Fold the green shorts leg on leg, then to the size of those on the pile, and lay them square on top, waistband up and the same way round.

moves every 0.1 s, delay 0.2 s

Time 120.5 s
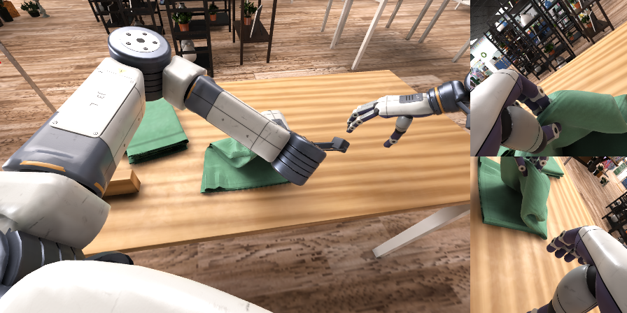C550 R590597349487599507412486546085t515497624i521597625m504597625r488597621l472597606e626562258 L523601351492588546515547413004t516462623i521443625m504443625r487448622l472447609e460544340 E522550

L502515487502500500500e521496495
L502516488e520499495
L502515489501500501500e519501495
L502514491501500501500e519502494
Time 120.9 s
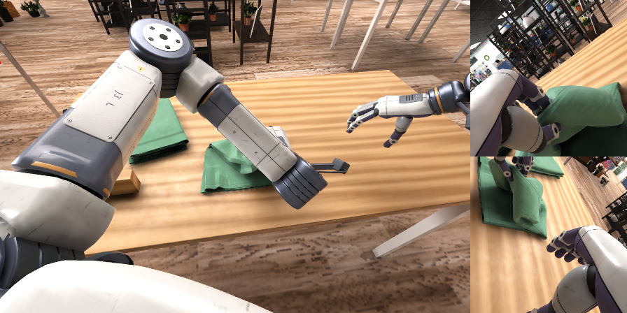C550 R590597349487599507412486546085t515497624i521597625m504597625r488597621l472597606e626562258 L524607346492587549515550415004t516462623i521443625m504443625r487448622l472447609e469541338 E522550

L501514491e516503495
L501513492501500500500e515504495
L501512493501500500500e513503496
L501510495501500500500e511505496
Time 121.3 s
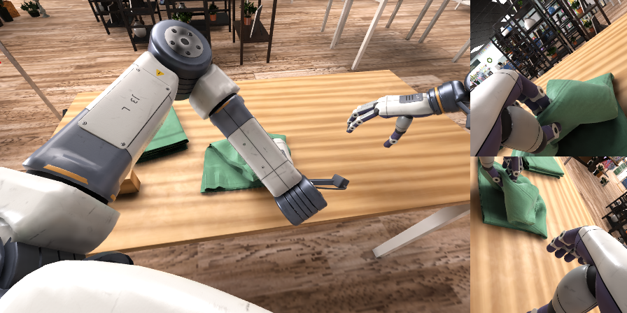C550 R590597349487599507412486546085t515497624i521597625m504597625r488597621l472597606e626562258 L525614341491586551514552416004t516462623i521443625m504443625r487448622l472447609e477542336 E522550

L501508496e508504497
L501505497
L500502499
hold
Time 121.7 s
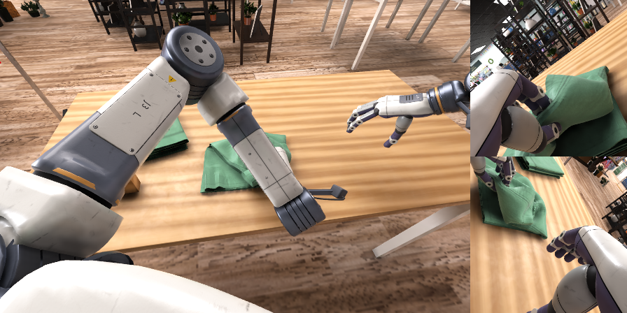C550 R590597349487599507412486546085t515497624i521597625m504597625r488597621l472597606e626562258 L525617339491585552515553416004t516462623i521443625m504443625r487448622l472447609e481543335 E522550

hold
hold
L500500500501500500500
hold
hold
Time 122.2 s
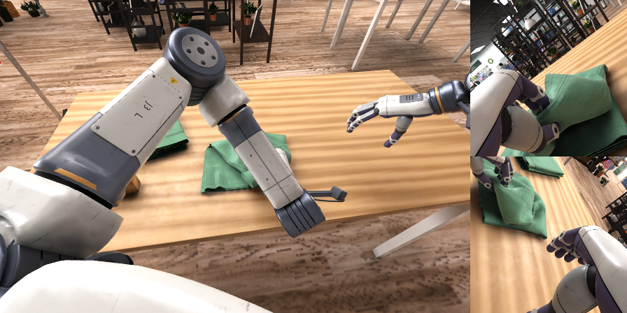C550 R590597349487599507412486546085t515497624i521597625m504597625r488597621l472597606e626562258 L525618339491585552515553416004t516462623i521443625m504443625r487448622l472447609e481543335 E522550

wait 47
L500502499499500500500
L500504499498500500500
L500506498497500500500
L500507498497500499500
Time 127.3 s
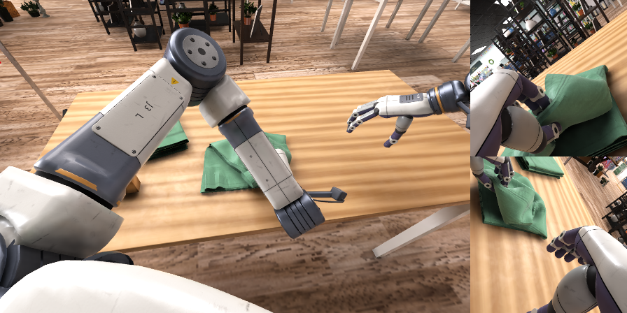C550 R590597349487599507412486546085t515497624i521597625m504597625r488597621l472597606e626562258 L525618339491585552515553416004t516462623i521443625m504443625r487448622l472447609e481544335 E522550

L501508497497500499500
L501508497
L501508497498500500500
L500506498498500500500
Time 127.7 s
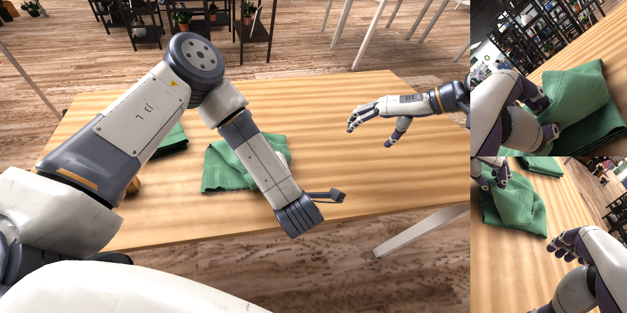C550 R590597349487599507412486546085t515497624i521597625m504597625r488597621l472597606e626562258 L525622338492587548515549414004t516462623i521443625m504443625r487448622l472447609e481546335 E522550

L500503499
hold
L500500500
hold
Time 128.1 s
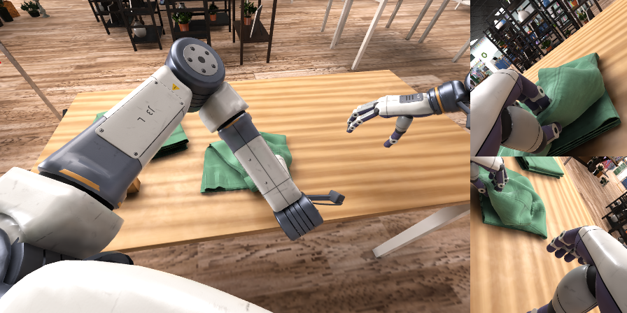C550 R590597349487599507412486546085t515497624i521597625m504597625r488597621l472597606e626562258 L525624337492588547515547413004t516462623i521443625m504443625r487448622l472447609e480547335 E522550

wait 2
L500500500499500500500
Lt500490497i499507498
Lt500493498i499505498m500502499r500499500l500498500
Lt499501500i500499500m500498500r500493500l499493500
Lt499505501i500495500m500496500r501492499l500492500
L500499500499500500500t499507501i500494500m500494500r501491499l501490500
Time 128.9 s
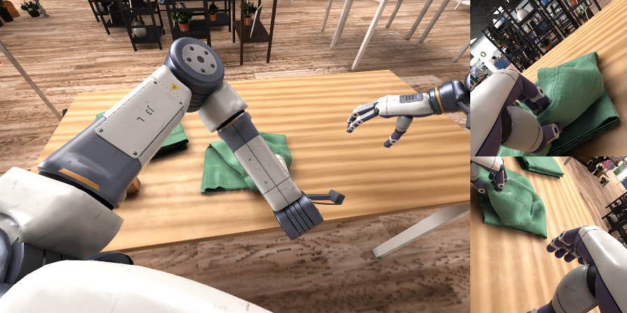C550 R590597349487599507412486546085t515497624i521597625m504597625r488597621l472597606e626562258 L525624337492588546515547413004t516462624i521443626m504443625r487448622l472446609e480547335 E522550

Lt499508500i500493499m500494500r500493500l501492500
Lt499506500i500494500r500494500l501494500
L500500499499500499500t500505500i500495500m500496500r500495500l500495500
Lt500505500i500495500m500495500r500494500l500494500
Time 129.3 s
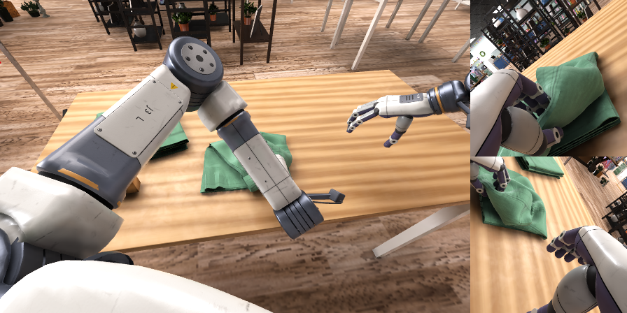C550 R590597349487599507412486546085t515497624i521597625m504597625r488597621l472597606e626562258 L525623337492589545515546412018t515470625i521437625m504437625r488437621l472435609e480547335 E522550

Li500496500m500495500l500495500
L500499499499500500500t500504500i500496500m500495500r500495500l500495500
Lt500504500i500496500m500496500r500496500l500496500
L500499499499500500500t500505500i500495500m500496500r500495500l500496500
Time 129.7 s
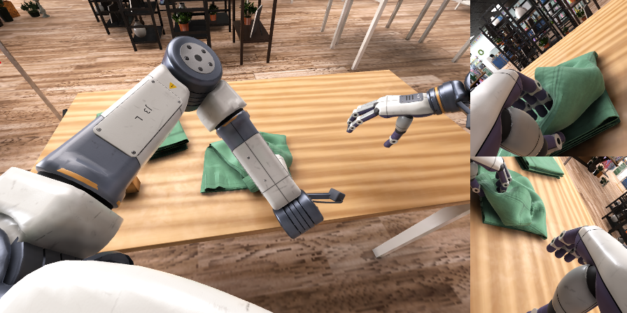C550 R590597349487599507412486546085t515497624i521597625m504597625r488597621l472597606e626562258 L525623337493589544515545412030t515476624i521431625m504431625r487430621l473428609e479547336 E522550

L500498499498500500500i500497500m500497500l500497500
L500496498497501500500t500503500i500497500m500497500r500497500l500497500
L500492496495501499500
L500489494495502499500t500502500i500498500m500498500r500498500l500498500e492488502
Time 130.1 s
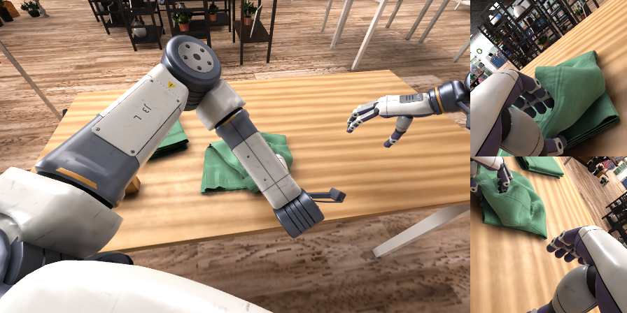C550 R590597349487599507412486546085t515497624i521597625m504597625r488597621l472597606e626562258 L525623336493590543515543411040t515481624i521425625m504426625r487425621l473423609e479547336 E522550

L501485493495502499500e493485501
L500484494495502499500t500503500i500498500m500498500r500498500l500498500
L500483495494502499500
L499482497494502500500t500503500i500497500m500497500r500497500l500497500
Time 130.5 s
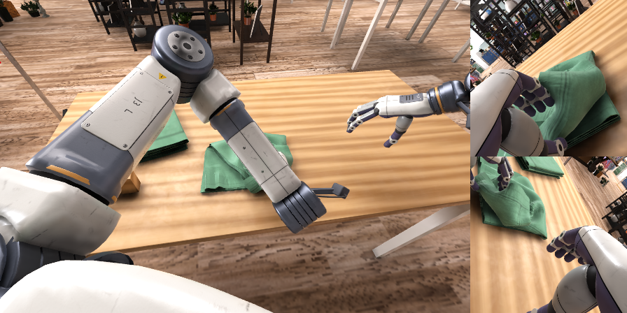C550 R590597349487599507412486546085t515497624i521597625m504597625r488597621l472597606e626562258 L526619334495593537514537408045t515483624i521423625m504423625r487422621l472421609e476542336 E522550

L497481499493504500500
L496480502492505499500t501503500i500497500m500497500r500497500l500497500
L493478503491506499500
L492477504491506500500t500503500i500497500m500497500r500497500l500497500e466480501
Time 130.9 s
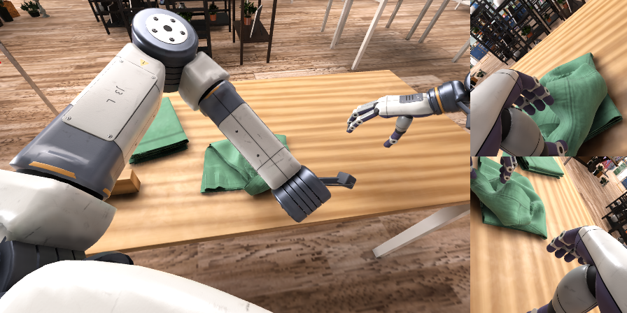C550 R590597349487599507412486546085t515497624i521597625m504597625r488597621l472597606e626562258 L525612332497596529510529405050t514486624i521421625m504420625r487420621l472418609e469537337 E522550

L491477505491506500500t500502500m500498500e465481499
L490479506491506500500t500503500i500497500m500497500r500497500l500498500e464485498
L489482506491506499500e461489498
L489484508492506499500t500503500i500497500m500497500r500497500l501499500
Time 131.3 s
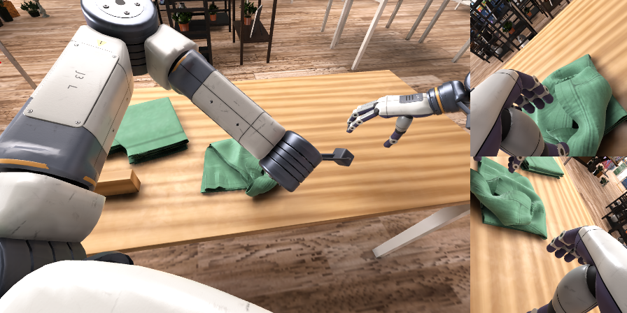C550 R590597349487599507412486546085t515497624i521597625m504597625r488597621l472597606e626562258 L522603333499599517502517401056t515489624i521417625m504417625r487417621l472414609e456529338 E522550

L487487511492506500500
L486489515491506501500t500504500i500496500m500497500r500497500l501498500
L484490520491506502500
L483491525492506501500t500504500i500496500m500496500r500496500l500497499
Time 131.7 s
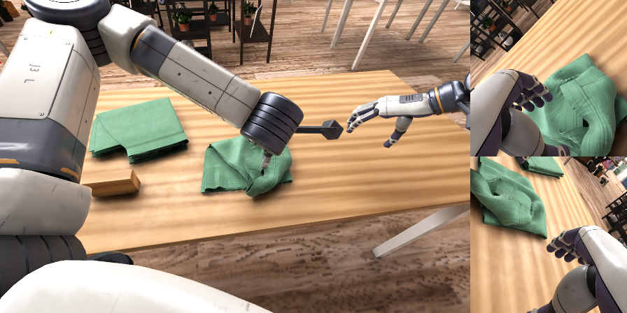C550 R590597349487599507412486546085t515497624i521597625m504597625r488597621l472597606e626562258 L518596336501600505494505400063t515492624i521414625m504414625r487413621l473413609e441526337 E522550

L481492528492506501500i500498500l499497499
L480494530492506501500t500503500i500497500m500497500r500497500l499496499
L480495531492506501500m500498500
L481497530493505501500e478505493
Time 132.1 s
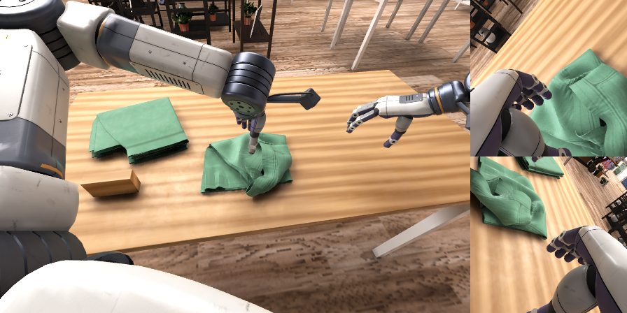C550 R590597349487599507412486546085t515497624i521597625m504597625r488597621l472597606e626562258 L511592345499600493485492401071t515496625i521410625m504410625r487410621l473409608e426528334 E522550

L488498519496503501500e487501495
L495499508e495499498
hold
hold
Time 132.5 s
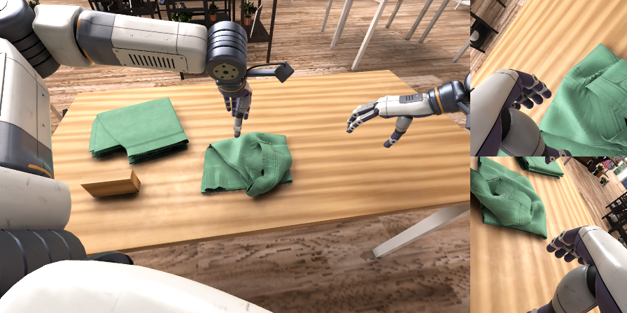C550 R590597349487599507412486546085t515497624i521597625m504597625r488597621l472597606e626562258 L503591356496598483479483404074t515498625i521408625m504408625r487408621l472407608e417529331 E522550

L500501499500500500500
hold
hold
hold
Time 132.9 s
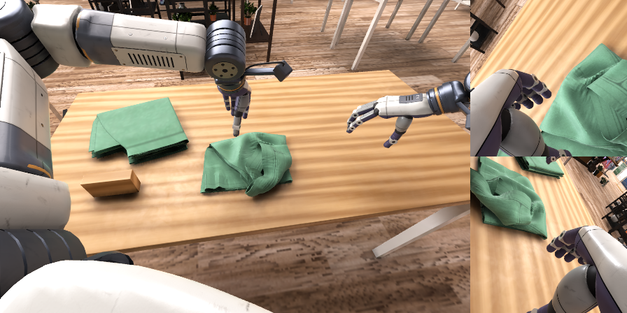C550 R590597349487599507412486546085t515497624i521597625m504597625r488597621l472597606e626562258 L503591356496599483479483404074t515498625i521408625m504408625r487408621l472407608e417530331 E522550

hold
L504501503500503499500i500501500
L507503506501506498500r500501500l500501500
L510504509501508498500t500495500i500504500m500502500
L511504511501509498500t500497500i500502500m500503500r500502500l500501500
L513505512501511497500t500496500i500503500m500502500r500502500
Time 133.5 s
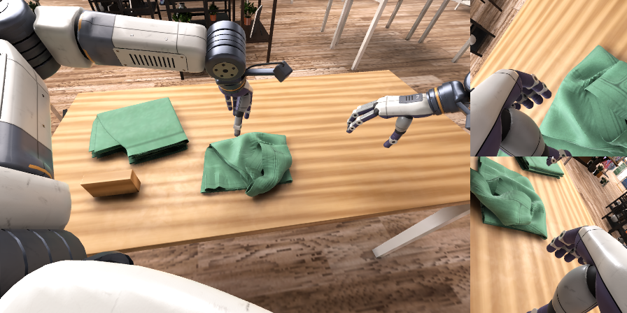C550 R590597349487599507412486546085t515497624i521597625m504597625r488597621l472597606e626562258 L505592357497599484475483405074t515498625i521409625m504408625r487408621l472408608e417530332 E522550

L514507513501512496500t500499500m500503500r500503500l499498500
L514509514501513496500t500496500i500503500m500501500
L514510514502514496500t500498500m500503500r500503500l499500500
L514511514502515496500t500496500i500503500m500501500l500501500
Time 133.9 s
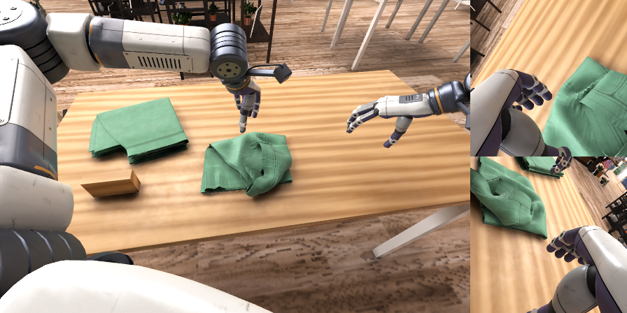C550 R590597349487599507412486546085t515497624i521597625m504597625r488597621l472597606e626562258 L511594362499599485458486410066t515494625i521413625m504412625r487411621l473411609e419534334 E522550

L514512513502516496500t500498500m500504500r500503500l500503500
L513513512502516495500t500496500i500503500m500501500e504510503
L511514511502516495500t500498500m500504500r500503500l500503500
L509515509501516495500t500496500i500503500m500501500
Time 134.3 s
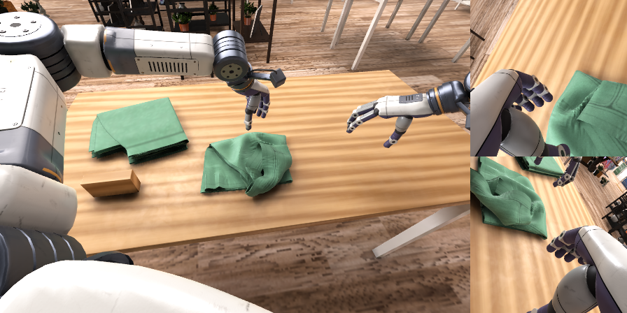C550 R590597349487599507412486546085t515497624i521597625m504597625r488597621l472597606e626562258 L517599368501599488439491421060t515490625i521416625m504415625r487414621l472413609e421539335 E522550

L507516507502517495500t500498500i500503500m500504500r500504500l500503500
L505517505502517495500t500497500m500501500
L502517503502516496500t499500500m500503500r500502500l500501500
L501517502501510498500t500501500
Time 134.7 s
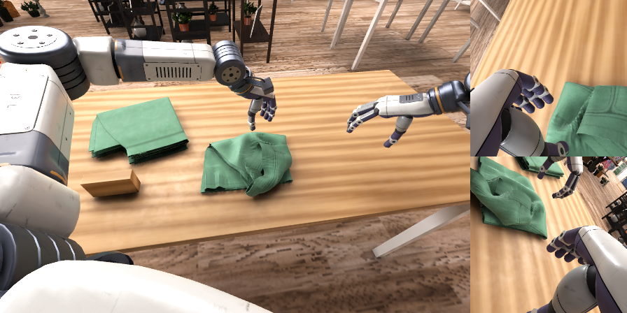C550 R590597349487599507412486546085t515497624i521597625m504597625r488597621l472597606e626562258 L520605372505599490422497438053t515487625i521419625m504418625r487418621l472417609e421545336 E522550

L500518500500504499500t500501500
L501519499
L500519499e503504501
L500519500
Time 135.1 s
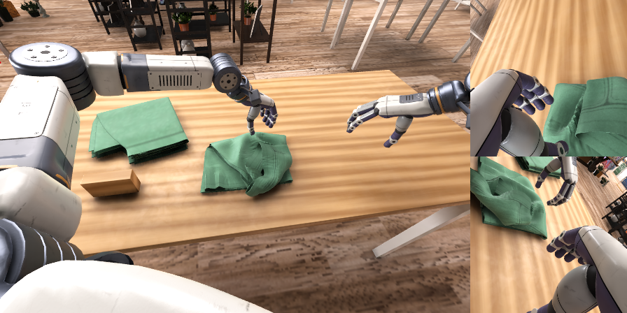C550 R590597349487599507412486546085t515497624i521597625m504597625r488597621l472597606e626562258 L521611372506599490415500448052t515487625i521420625m504420625r487419621l472417609e421549336 E522550

L500518501
L500517500
L500516500
L500514500
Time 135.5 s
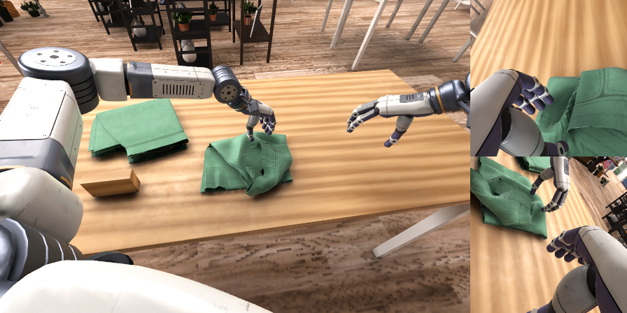C550 R590596349487599507412486546085t515497624i521597625m504597625r488597621l472597606e626562258 L521619372507599489415500448052t515487625i521420625m504420625r487419621l472417609e422552337 E522550

L500512500
L500506500
L500502500
hold
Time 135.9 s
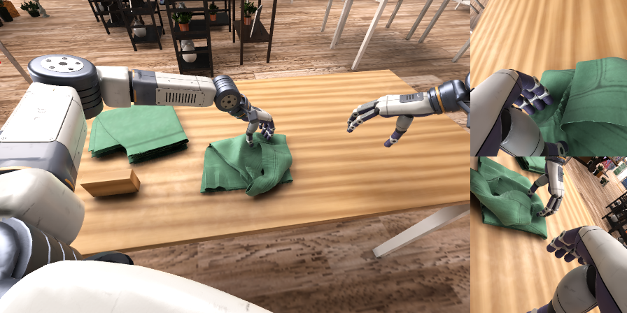C550 R590596349487599507412486546085t515497624i521597625m504597625r488597621l472597606e626562258 L521624372507599489415500448052t515487625i521420625m504420625r487419621l472417609e423554337 E522550

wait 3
L500500501
L500499501
hold
hold
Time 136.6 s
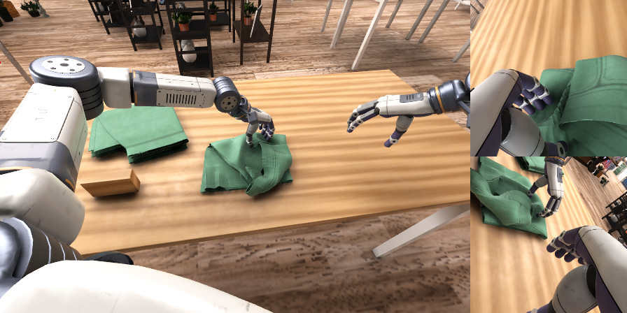C550 R590596349487599507412486546085t515497624i521597625m504597625r488597621l472597606e626562258 L521625372507599490415500448052t515487625i521420625m504420625r487419621l472417609e423554337 E522550

L500500500
hold
L501500498
L502500495
L504500493
L505501491
L506501491
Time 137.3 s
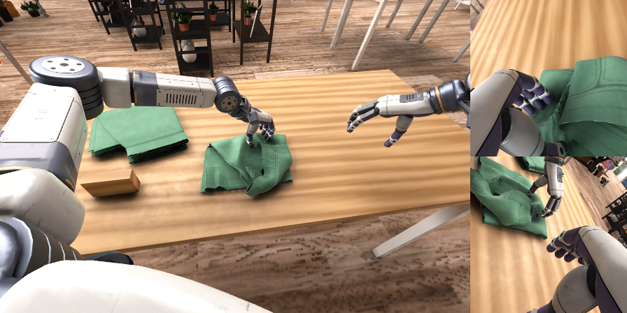C550 R590596349487599507412486546085t515497624i521597625m504597625r488597621l472597606e626562258 L521624371507599490415500448052t515487625i521420625m504420625r487419621l472417609e423554337 E522550

L506500490
L506500490
L506500489
L506501489
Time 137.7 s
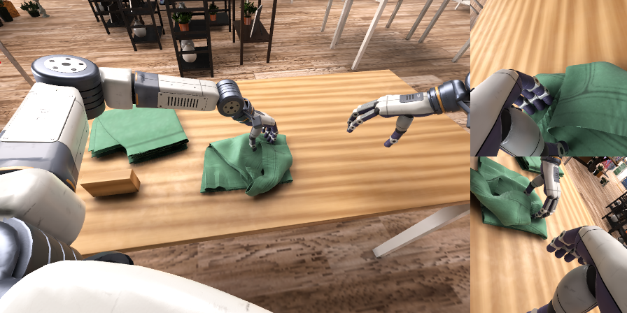C550 R590596349487599507412486546085t515497624i521597625m504597625r488597621l472597606e626562258 L523625368507599490415500448052t515487625i521420625m504420625r487419621l472417609e424554337 E522550

L507501489
L507500489
L507500488e503497501
L506500488e503496501
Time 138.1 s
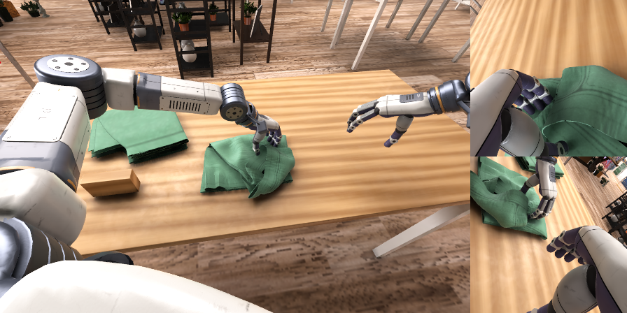C550 R590596349487599507412486546085t515497624i521597625m504597625r488597621l472597606e626562258 L526625364507599490415500448052t515487625i521420625m504420625r487419621l472417609e425554337 E522550

L506500489
L507500489
L507501490
L506501490
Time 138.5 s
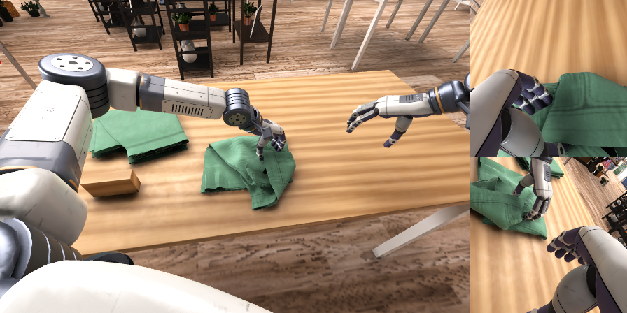C550 R590597349487599507412486546085t515497624i521597625m504597625r488597621l472597606e626562258 L529625358507599490415500448052t515487625i521420625m504420625r487419621l472417609e427554338 E522550

L505500491
L505500491
L505500491
L504500493
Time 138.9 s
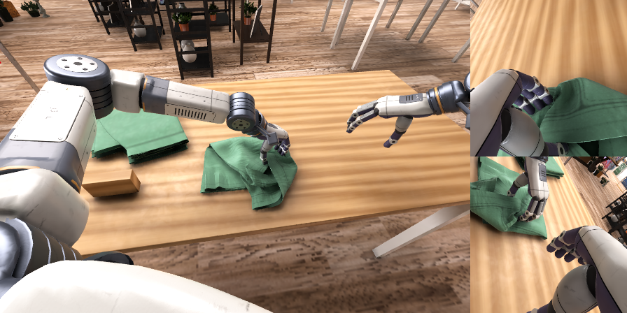C550 R590597349487599507412486546085t515497624i521597625m504597625r488597621l472597606e626562258 L531625354507599490415500447052t515487625i521420625m504420625r487419621l472417609e428554338 E522550

hold
hold
hold
L502501497
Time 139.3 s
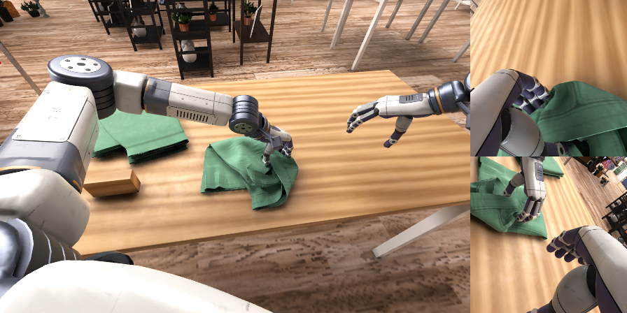C550 R590597349487599507412486546085t515497624i521597625m504597625r488597621l472597606e626562258 L533625352507599490415500448052t515487625i521420625m504420625r487419621l472417609e429554338 E522550

L504501494
L505500491
L505500491
L505500490
L506500490
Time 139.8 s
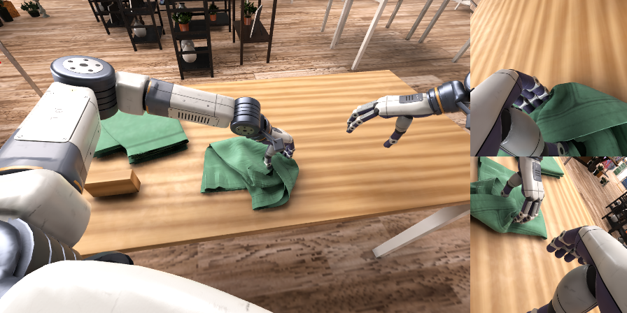C550 R590597349487599507412486546085t515497624i521597625m504597625r488597621l472597606e626562258 L534626350507599490415500448052t515487625i521420625m504420625r487419621l472417609e430555339 E522550

L506500490
L507500489
L507500489
L506501489
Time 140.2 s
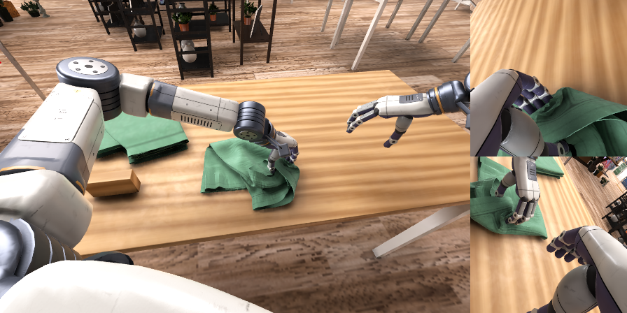C550 R590597349487599507412486546085t515497624i521597625m504597625r488597621l472597606e626562258 L536626346507599490415500447052t515487625i521420625m504420625r487419621l472417609e432556339 E522550

L506501489e506500501
L506501489e507500501
L506500489e507501501
L506501490e507503501
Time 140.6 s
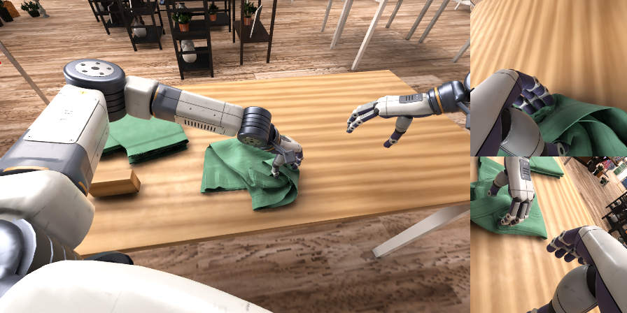C550 R590598349487599507412486546085t515497624i521597625m504597625r488597621l472597606e626562258 L539626341507599490415500448052t515487625i521420625m504420625r487419621l472417609e435557340 E522550

L506500491e507502501
L505500491e506501501
L505500491
L504500492
